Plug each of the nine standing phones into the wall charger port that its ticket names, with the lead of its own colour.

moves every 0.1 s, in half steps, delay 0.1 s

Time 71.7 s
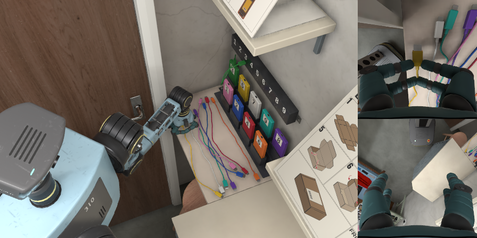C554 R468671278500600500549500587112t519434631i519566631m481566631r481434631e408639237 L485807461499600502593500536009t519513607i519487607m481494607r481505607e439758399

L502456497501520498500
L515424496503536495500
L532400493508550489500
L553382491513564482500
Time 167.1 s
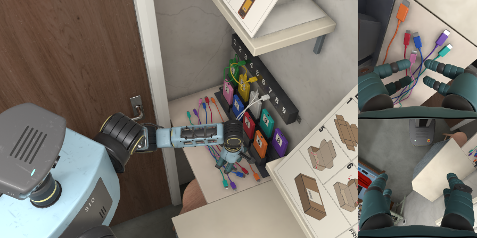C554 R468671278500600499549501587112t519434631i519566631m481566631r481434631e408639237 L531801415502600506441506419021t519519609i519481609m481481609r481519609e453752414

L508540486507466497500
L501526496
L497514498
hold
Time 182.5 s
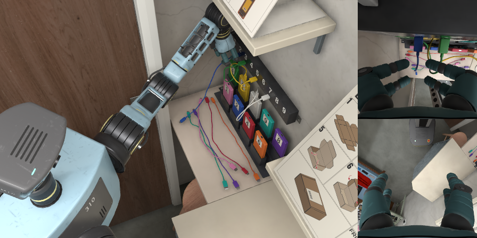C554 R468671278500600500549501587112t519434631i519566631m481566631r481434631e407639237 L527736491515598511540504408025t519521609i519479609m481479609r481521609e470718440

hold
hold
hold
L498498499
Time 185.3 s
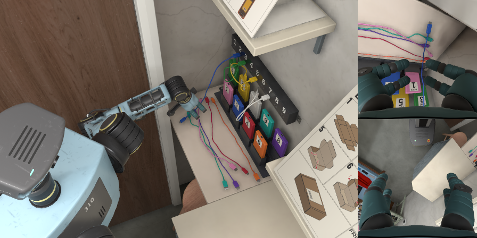C554 R468671278500600500549500587112t519434631i519566631m481566631r481434631e408639237 L496781470521592534442483580025t519521609i519479609m481479609r481521609e415738418

L473600535481554568500e569482565
L476594534480532555500e572488554
L480584528485514538500
L486566520492504521500
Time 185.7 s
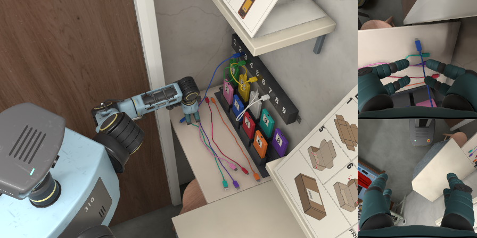C554 R468671278500600500549500587112t519434631i519566631m481566631r481434631e408639237 L491797475496597523475476594025t519521609i519479609m481479609r481521609e425736427

L489548512
L494528505
hold
hold
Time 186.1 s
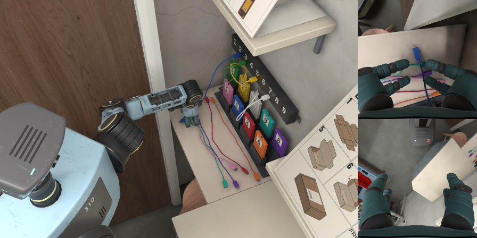C554 R468671278500600500549500587112t519434631i519566631m481566631r481434631e408639237 L490805477489597521477477595025t519521609i519479609m481479609r481521609e430736429

hold
hold
hold
hold
hold
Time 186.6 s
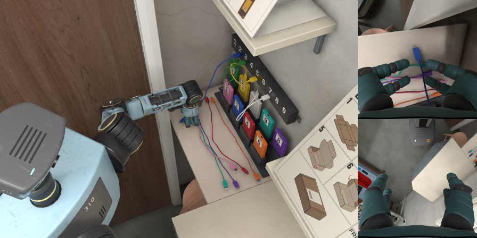C554 R468671278500600499549501587112t519434631i519566631m481566631r481434631e408639237 L490805477490597521477477595025t519521609i519479609m481479609r481521609e430737429

L496502502497490493500
L494506505495482487500
L493508507494476481500
L493510507492472480500
L494510508494472478500
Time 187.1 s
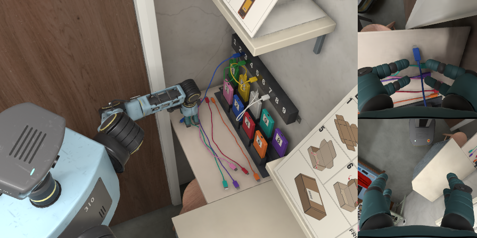C554 R468671278500600500549501587112t519434631i519566631m481566631r481434631e408639237 L490806478493598518469480593025t519521609i519479609m481479609r481521609e430738428

L493512507492474480500
L495520507496480485500
L498526506i500501500r500499500
L499528504t500497498i500504498m500504498r500495498
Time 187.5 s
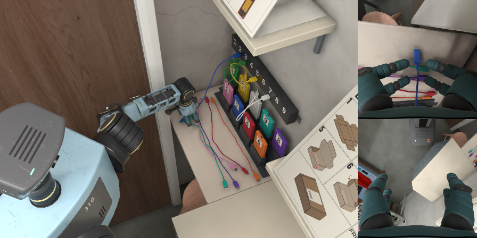C554 R468671278500600500549500587112t519434631i519566631m481566631r481434631e408639237 L489808479502599514454488588025t519521609i519479609m481479609r481521609e429740425

L499524502t500499500i500501500m500501500r500499500
Lt500496498i500505497m500505497r500495497
L498506499t500501501i500500501m500500501r500500501
Lt500498499i500504498m500504498r500496498
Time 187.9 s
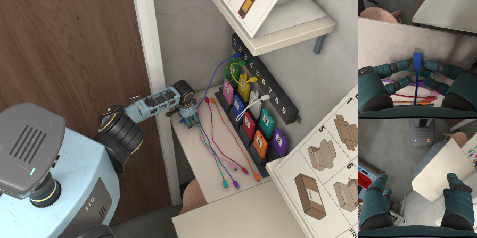C554 R468671278500600499549501587112t519434631i519566631m481566631r481434631e408639237 L489813480503599514452489587021t519519608i519482608m481481608r481518608e430741424

Lt500496501i500504501m500503501r500496501
Li500504501m500504501r500496501
Lt500496501i500503502m500503502r500496502
Lt500495500i500504501m500504501r500496501
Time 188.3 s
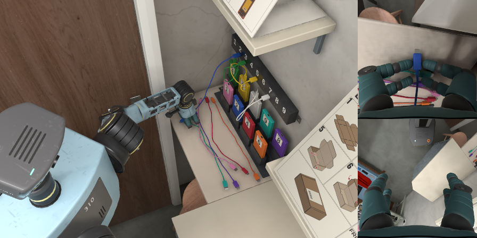C554 R468671278500600500549500587112t519434631i519566631m481566631r481434631e408639237 L489813480503599514452489587013t519515609i519486608m481485608r481514608e430741424

Lt500495500i500502500m500504500r500495500
Lt500501500i500499500m500505500r500495500
Lm500505500r500495500
Li500500499m500505500r500495500
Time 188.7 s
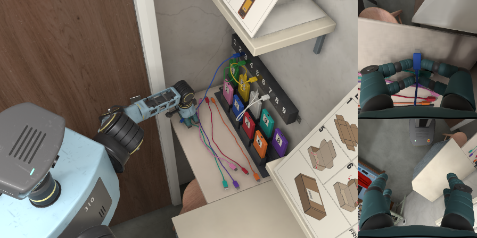C554 R468671278500600500549500587112t519434631i519566631m481566631r481434631e408639237 L489813480503599514452489587010t519512610i519486610m481489609r481509609e430741424

Lm500505500
Lt500496498i500505497m500503497r500497498
Lt500491494i500513491m500510491r500490492
Lt500487490i500518485m500516484r500484485
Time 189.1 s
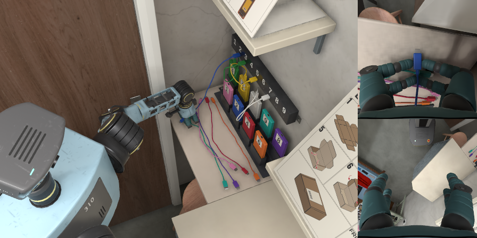C554 R468671278500600500549500587112t519434631i519566631m481566631r481434631e408639237 L489813480503599514452489587009t519513609i519487609m481493609r481506608e430741424

Lt500488490i500518484m500517484r500484484
L498496499t500488491i500518484
L498490499i500518485
L498482499t500489492
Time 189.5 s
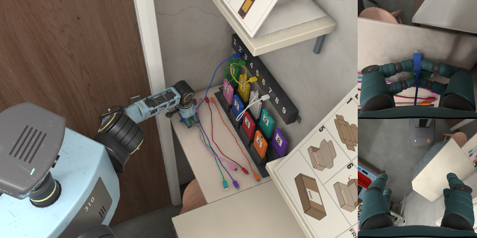C554 R468671278500600499549501587112t519434631i519566631m481566631r481434631e408639237 L489813480503599514452489587006t519511607i519489608m481494608r481504607e430741424

L498472499
L498460499
L498452499
L497460500
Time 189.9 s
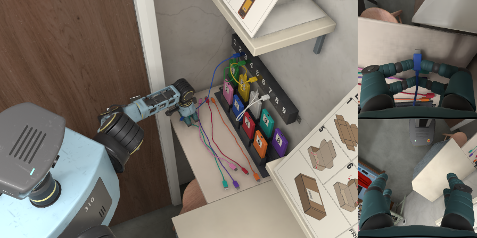C554 R468671278500600499549501587112t519434631i519566631m481566631r481434631e408639237 L489809480503599514452489587006t519511607i519489608m481494608r481504607e429740425

hold
L498490499
hold
hold
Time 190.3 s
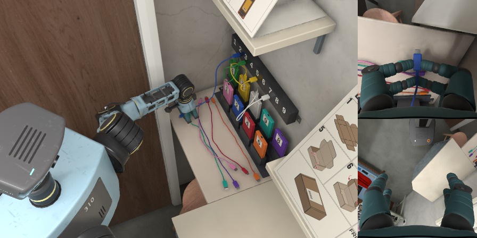C554 R468671278500600500549500587112t519434631i519566631m481566631r481434631e408639237 L489804480503599514452489587006t519511607i519489608m481494608r481504607e428739426

L502482487501502496500
L509464474501502491500
L525438461507504480500
L546420457511506468500
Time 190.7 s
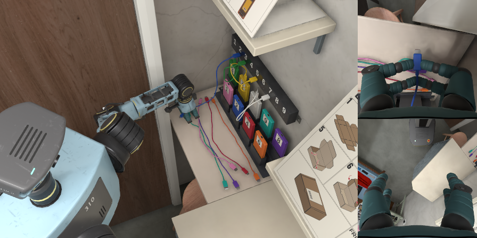C554 R468671278500600499549501587112t519434631i519566631m481566631r481434631e408639237 L491800477507599515453490588006t519511607i519489608m481494608r481504607e425739424

L574410465515510454500e476518465
L598406477519512442500
L619408489522512435500
L626410496523514430500
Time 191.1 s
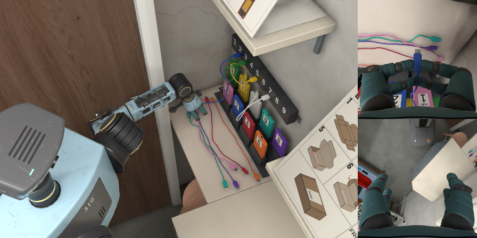C554 R468671278500600499549501587112t519434631i519566631m481566631r481434631e408639237 L503787473530593522455493589006t519511607i519489608m481494608r481504607e422741420

L629412499522514427500t500489493i500518484
L627410498524514426500
L626408496525512424500
L620412497524512429500
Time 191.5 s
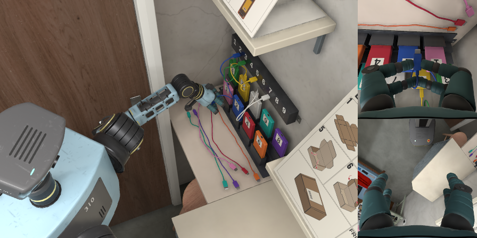C554 R468671278500600499549501587112t519434631i519566631m481566631r481434631e408639237 L525773473565571529461499592006t519511608i519489608m481494608r481504607e425745416

L605438504518508444500e554526487
L589470512511506464500t500488490
L569496517507502480500
L548512515
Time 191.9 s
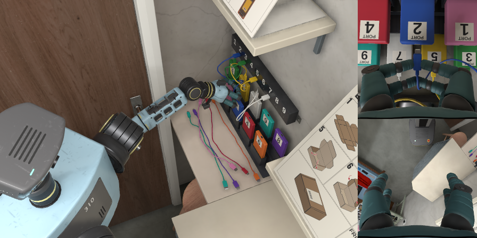C554 R468671278500600500549500587112t519434631i519566631m481566631r481434631e408639237 L542764474583547530465501594006t519511607i519489608m481494608r481504607e433750414

L527512510
hold
hold
hold
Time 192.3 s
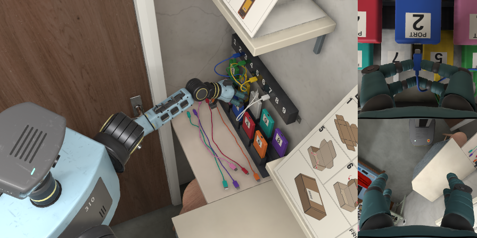C554 R468671278500600500549501587112t519434631i519566631m481566631r481434631e408639237 L547765475584545531465501594006t519511607i519489608m481494608r481504607e438750415

hold
hold
L498504499
L498508499
L498510499
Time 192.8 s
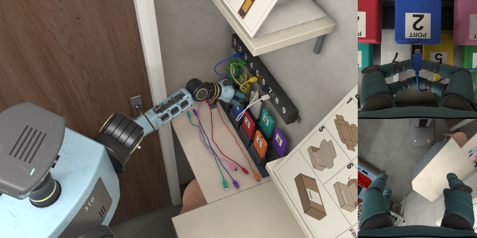C554 R468671278500600500549501587112t519434631i519566631m481566631r481434631e408639237 L547765475584544531465501594006t519511607i519489608m481494608r481504607e438750415

L498508499
L497506498
L497506498
hold
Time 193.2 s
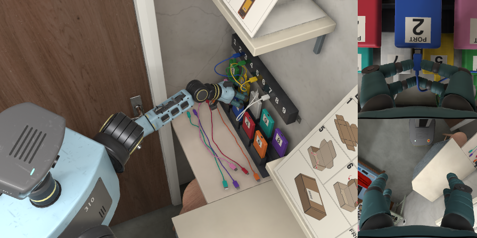C554 R468671278500600500549501587112t519434631i519566631m481566631r481434631e408639237 L547767475584544531465501594006t519511607i519489608m481494608r481504607e438750415

L498506499
L500510500
L499514502
L500516503
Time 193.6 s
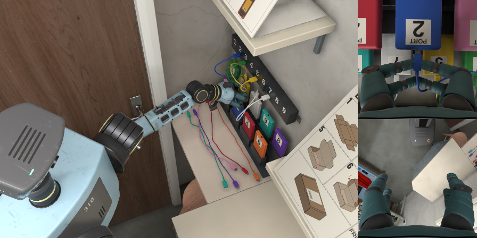C554 R468671278500600500549500587112t519434631i519566631m481566631r481434631e408639237 L547768475584544531465501594006t519511607i519489608m481494608r481504607e438750415

L500518503
L502522504
L502526504
hold
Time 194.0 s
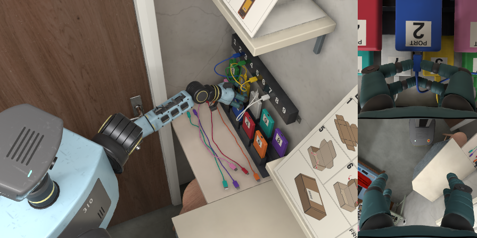C554 R467671278500600500549500587112t519434631i519566631m481566631r481434631e408638237 L547768475584544531465501594006t519510606i519489608m481494608r481504607e439750415

hold
Lt500489493
hold
hold
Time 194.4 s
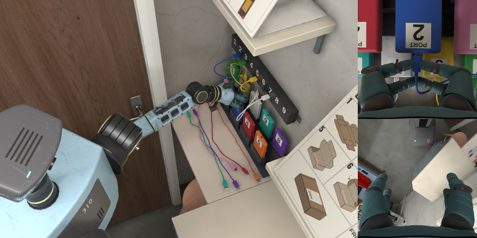C554 R467671277500600500549500587112t519434631i519566631m481566631r481434631e408639237 L547769475584545531465501594006t518510606i519488608m481494608r481504607e439750415

hold
L500506500
L498498499t500494498i500513492m500511492r500490493
L498496499t500507506i500496505m500492506r500509507
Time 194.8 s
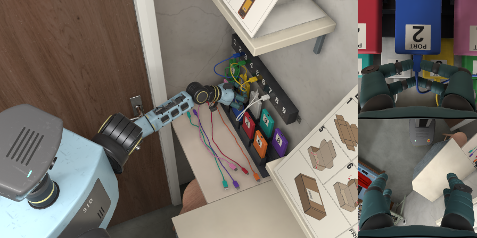C554 R467671278500600500549500587112t519434631i519566631m481566631r481434631e408639237 L547770475584545531465501594006t518510606i519488608m481494608r481504607e439750415

Lt500521511i500478511m500472512r500527511
L496498499t500527512i500473511m500469511r500530510
L492494497r500526507
L479492492t500510503i500488503m500487502
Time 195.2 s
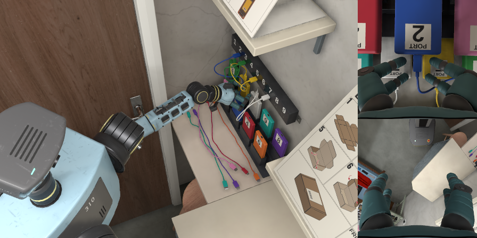C554 R468671279500600499549501587112t519434631i519566631m481566631r481434631e408639237 L547770475584545531465501594048t519533619i519469619m481470619r481527618e438750415

L471494489i500496500
L468510489i500499500e476506483
L471528489e480506480
L471548489e478506479
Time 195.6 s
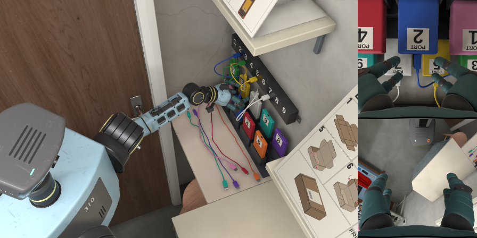C554 R468671278500600500549500587112t519434631i519566631m481566631r481434631e408639237 L543770474584545531465501594060t519538620i519462620m481462620r481537620e435750414

L468560487e474504479
L454572482t500499500e463502473
L441574480t500497499i500502500e449500468
L424550472i500501500e432492464
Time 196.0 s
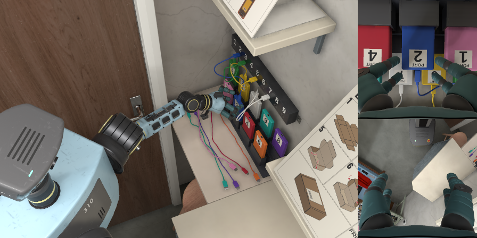C554 R468671278500600500549500587112t519434631i519566631m481566631r481434631e408639237 L538779472584544531465501594061t519539620i519461620m481462620r481538620e431751410

L410534468e424484462
L427520472
hold
hold
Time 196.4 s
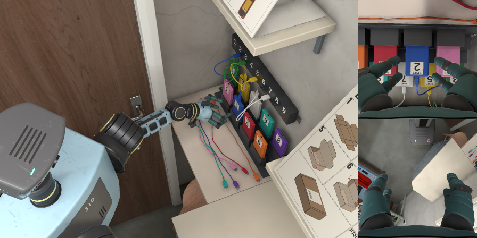C554 R468671278500600500549500587112t519434631i519566631m481566631r481434631e408639237 L526785467584544531465501594060t518538620i519462620m481462620r481538620e420750404

hold
hold
hold
hold
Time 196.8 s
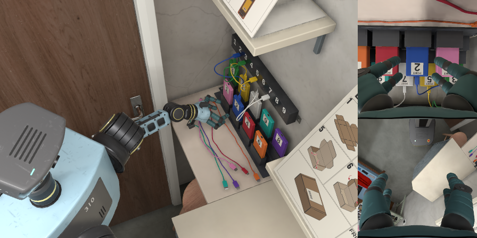C554 R468671278500600499549501587112t519434631i519566631m481566631r481434631e408639237 L525785467584544531465501594060t518538620i519462620m481462620r481538620e419749404

hold
L497498498
L497498498
hold
hold
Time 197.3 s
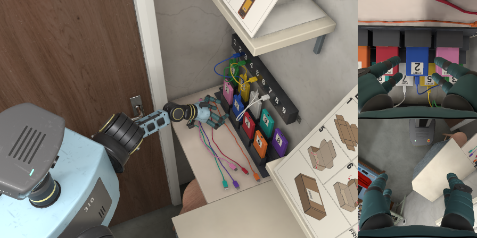C554 R468671278500600500549500587112t519434631i519566631m481566631r481434631e408639237 L525785467584544531465501594060t518538620i519462620m481462620r481538620e418749404

hold
L485492490475496494500t500493495i500509493m500509493r500491493
L474486479445490490500t500488490i500513490m500512490r500488490
L467480467415486491500t500489491i500511491m500511491r500489491
L473478459397484495500t500491494i500509494m500509494r500491494
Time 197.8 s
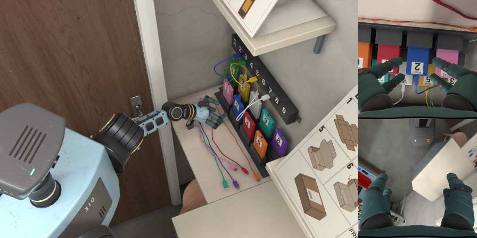C554 R468671278500600500549501587112t519434631i519566631m481566631r481434631e408639237 L523784465584546528463512592045t519531615i519469615m481469615r481531615e417749403

L481482452390482502500t500492498i500508497m500508497r500492497
L488486447386478512500t500497498i500505497m500505497r500495497
L498492442389472521500t500497500i500504499m500504499r500496499
L503496438393464532500t500495497i500507496m500507496r500493496
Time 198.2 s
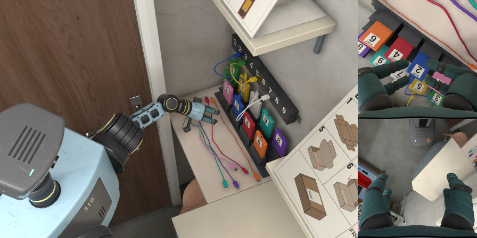C554 R468671278500600500549500587112t519434631i519566631m481566631r481434631e408639237 L519782457582557503453564561025t519521609i519479609m481479609r481521609e416746407

L509504433401454542500t500500501i500501500m500500501r500500501
L511510429409444551500t500496498i500506497m500506497r500494497e531502529
L516516426422434557500t500501502i500498502m500498502r500502502
L520522424437424561500t500501501
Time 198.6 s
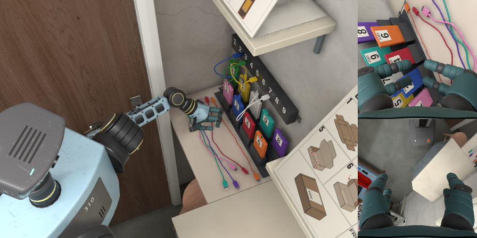C554 R468671278500600500549500587112t519434631i519566631m481566631r481434631e408639237 L520783447570570488431571514019t519518608i519483607m481482608r481517608e418745411

L525530424453416562500i500497502m500497502
L526540425468408566500
L529552425487408567500
L531564426503412568500
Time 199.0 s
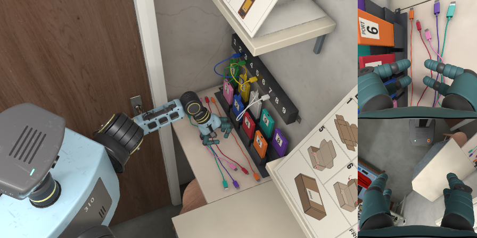C554 R468671278500600499549500587112t519434631i519566631m481566631r481434631e408639237 L524788435547587490417541461021t519519609i519481609m481481609r481519609e427748413

L529572439513428564500
L523574455515448555500
L513564475512470538500
L504552488
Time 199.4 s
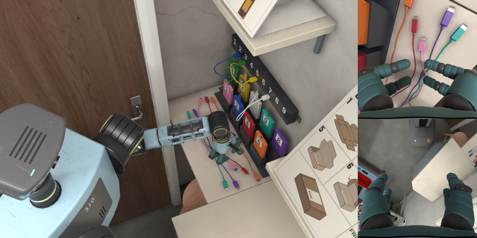C554 R468671278500600500549500587112t519434631i519566631m481566631r481434631e408639237 L528800425514599506431514429022t519519609i519481609m481481609r481519609e445753412

L498532496
hold
hold
hold
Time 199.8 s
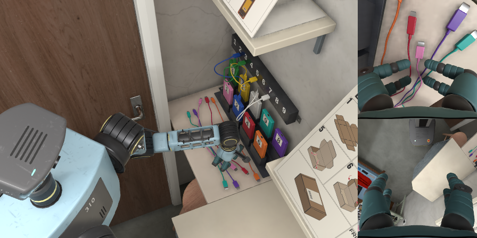C554 R468671278500600499549500587112t519434631i519566631m481566631r481434631e407639237 L528807423504599510435510425022t519519609i519481609m481481609r481519609e450754411

hold
hold
hold
L499504502495506504500
